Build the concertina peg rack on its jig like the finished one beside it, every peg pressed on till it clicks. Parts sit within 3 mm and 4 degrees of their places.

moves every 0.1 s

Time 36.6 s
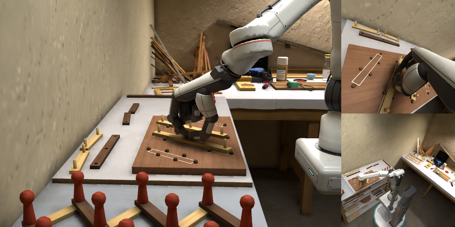C514 R514581494495600504422494562000t525554654i527578656m509564589r486561580l469560572e619479537

R500502501500500500500
R501500501
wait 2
R501501501t501504499i501496498
Rt500501500i500498500
Rt500499500i500501500
R500500501t500498500i500501500
R500499501t500498500i500502500
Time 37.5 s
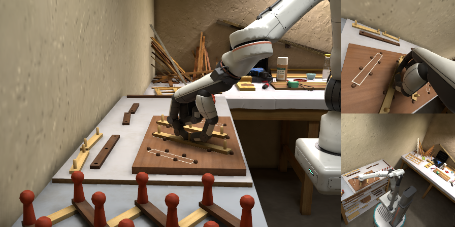C514 R514582494496600504422494562000t525552654i527579656m509564589r486561580l469560572e618479537

R501496501t500498500i500502500
R501486501t500494501i499507500m500499503r500499502l500499502
R499477502t500493501i499508500m500499508r500500505
R489478506499504502500t500495501m500499508r500499506l500498506
R478486511498508503500i499503500m500500509r500499504l502497508
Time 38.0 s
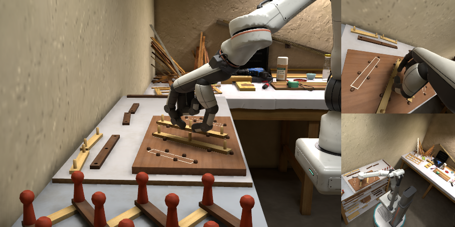C514 R512574495494600503423494564009t525545655i526588657m509563595r486561584l468558575e620479538

R465494517496512504500m500500508r500496506l501498505
R456497521495516506500m500499507r500498507l501500502
R453500523495517507500m500499505r500498506l500500502
R451501523495517508500
R452502523495517508500r500500502l500500502
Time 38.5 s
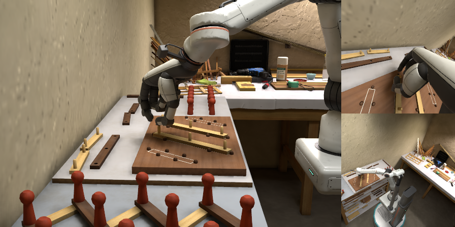C514 R488573505485599497444494583009t525545655i525589657m509561605r486557592l469556582e605484534

R453503522495517508500l501500502
R453506522495517509500
R452508522495517509500
R453509522495517508500l501499501
R455509521495516508500
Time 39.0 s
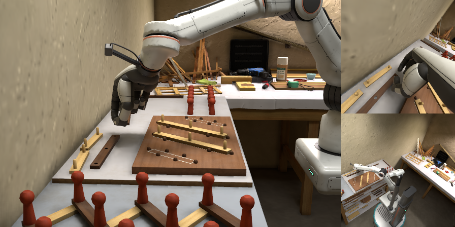C514 R461577516471595495475497597009t525545655i525589657m509561605r486557594l470556584e585497530

R464508517496513507500l500499501
R476505512498509505500
R488502507499505503500
hold
hold
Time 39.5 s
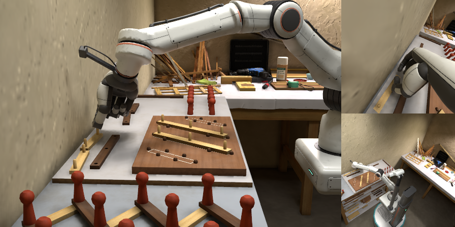C514 R448580522464593496489500599009t525545655i525589657m509561605r486557594l469555584e575507529

hold
hold
hold
R500498500
hold
hold
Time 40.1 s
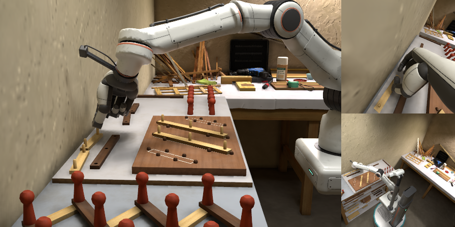C514 R448579521464593496489500599009t525545655i525589657m509561605r486557594l469555584e575507529

hold
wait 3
R502505501t500501500i500499500
R503511501500499501500t500505498i501495498m500500498r500500498l501501498
R503513501t500501499i500499499m500501500r499500500l501500500
R502509501t500505498i501495498m500500498r500500498l501500498
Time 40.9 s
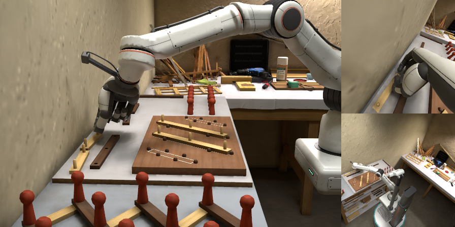C514 R449584521463593496488500599004t525548654i526586655m509562604r486557593l470556583e576506529

Rt500499501i500500501m500500502r500500501l500500501
R501501501t500501500i500498500m499500500r500500499
Rt500504499i500495499m500500496r500501496l500501497
Rt500499501i500501501m500500501r500500501l500500501
Rt500501501i500499501m500500502
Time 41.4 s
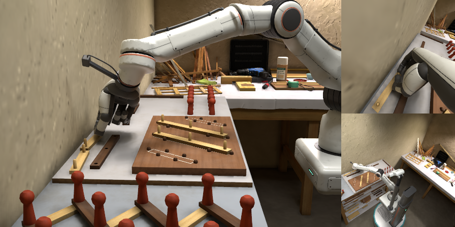C514 R449585521463593496488500599000t525551653i526583655m509561602r486558590l469556582e576506529

Rt500502501i500497501
R501500501t500504500l501500501
Rt499504500i500495500
R501500501t500504500i501495500
R501500501t500498500
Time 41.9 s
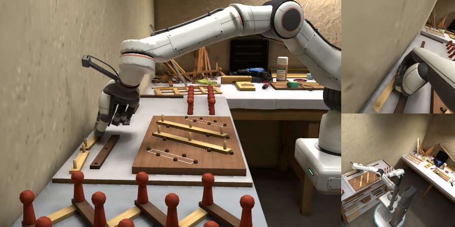C514 R449585521463593496488500599000t524553655i526580657m509561605r486557594l470556585e575507529

R501501501t500500499i500498499r500500499l500500499
Rt500503498i500497497m500500496r500500496l500500497
Rt501507497i501496497l501500496
R501500501m500500495r500500496l501501496
R501498501t501506498i501495498m500500495r500500496l501501496
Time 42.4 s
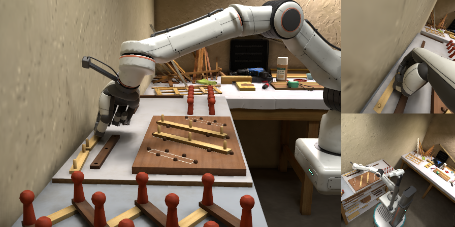C514 R449586521463593496488500599000t524554654i527578656m509562601r486557590l470556581e575507529

R501492501r500500496
R502485500m500500496r500501496l501501497
R508480494500496500500t501506498m500500496r500501496l500501497
R515478487500491500500
R522478481500486501500m500500496r499501496l500501497
